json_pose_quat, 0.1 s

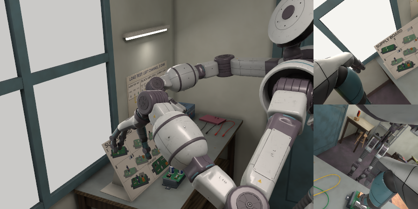R 641 -6 236, -2 0 -100, -100 -8 2, 14, tips 21 34 153, 23 82 155, 9 55 90. L 560 506 341, 0 0 -100, -100 0 0, 119, tips 21 14 152, 30 -130 154, 6 -130 154. Base. Camera -128 1399 905, 51 -80 -32, -85 -53 -3
{"right": {"position": [0.641, -0.006, 0.236], "rotation": [0.007, 0.734, -0.679, -0.007], "gripper": 0.014, "thumb": [0.021, 0.034, 0.153], "index": [0.023, 0.082, 0.155], "middle": [0.009, 0.055, 0.090]}, "left": {"position": [0.560, 0.506, 0.341], "rotation": [0.001, 0.707, -0.707, 0.001], "gripper": 0.119, "thumb": [0.021, 0.014, 0.152], "index": [0.030, -0.130, 0.154], "middle": [0.006, -0.130, 0.154]}, "base": [0.000, 0.000, 0.000]}

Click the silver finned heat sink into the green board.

{"right": {"position": [0.657, -0.057, 0.232], "rotation": [0.003, 0.734, -0.679, -0.003], "middle": [0.008, 0.055, 0.092]}, "left": {"position": [0.560, 0.506, 0.342], "rotation": [0.000, 0.707, -0.707, 0.000]}}
